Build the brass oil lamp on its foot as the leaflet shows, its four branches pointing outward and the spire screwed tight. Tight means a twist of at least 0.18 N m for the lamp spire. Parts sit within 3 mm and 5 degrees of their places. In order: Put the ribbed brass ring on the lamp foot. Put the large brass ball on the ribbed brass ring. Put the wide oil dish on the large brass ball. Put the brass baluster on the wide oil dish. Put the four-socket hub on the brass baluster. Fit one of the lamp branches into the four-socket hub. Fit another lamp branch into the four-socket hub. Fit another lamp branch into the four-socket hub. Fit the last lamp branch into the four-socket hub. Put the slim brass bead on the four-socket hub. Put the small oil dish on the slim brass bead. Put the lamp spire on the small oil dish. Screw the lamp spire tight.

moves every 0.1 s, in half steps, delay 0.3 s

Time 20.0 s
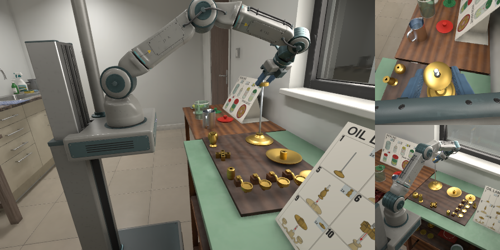C520 R586533475474571565592499538049e517465441

R500598498
R500598498
R500598498
R500596498
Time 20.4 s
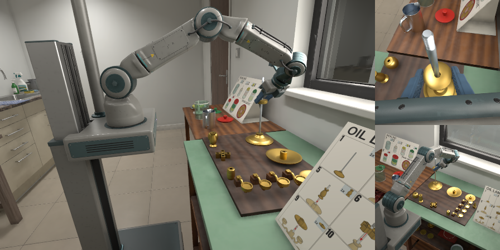C520 R586553475474571566592499538049e522474441

R500594498
R500580498
R500562498
R500538498
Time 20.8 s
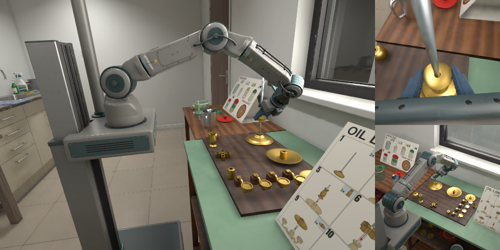C520 R586574475474571565592499538049e527486441

R500522498500500500514
hold
R498502500
hold
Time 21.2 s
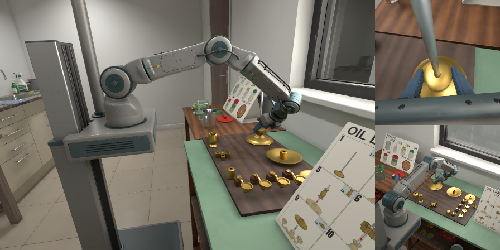C520 R586587475474571566592499538049e530495440

hold
hold
R506480483
R513462466e496484493
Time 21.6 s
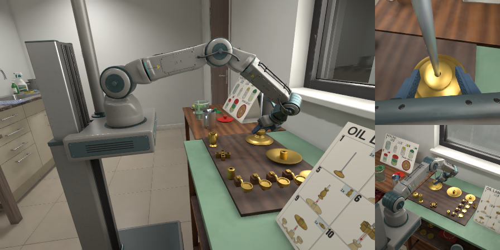C520 R586589475474571566592499538063e530496440

R506452452e493470488
R486456451e488456481
R447464448500496500500
R414470448500490500500
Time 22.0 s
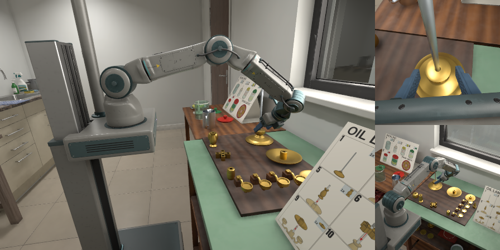C520 R588584470474571566593499538063e530495439

R385480459500474500500
R369488471500456502500
R360494492500440502500
R361496511500430502500
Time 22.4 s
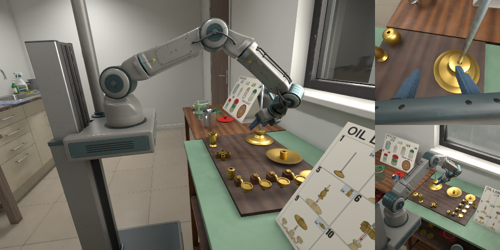C520 R575577460472571564591498542063e526482435

R368498535500424502500
R380500552500424502503
R396504571498428500500
R416510580498434500500
